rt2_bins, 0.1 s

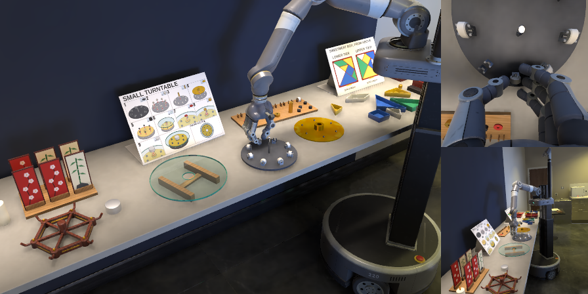R 575 309 48, 0 0 -100, 67 74 0, 25, tips 0 -22 175, 30 17 177, 0 26 179, -30 17 177. Base. Camera 79 1804 972, 35 -77 -53, -92 -40 -4

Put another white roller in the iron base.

0 127 115 142 128 130 117 210 128 127 129 128 131 129 128 127 128 128 131 129 128 128 128
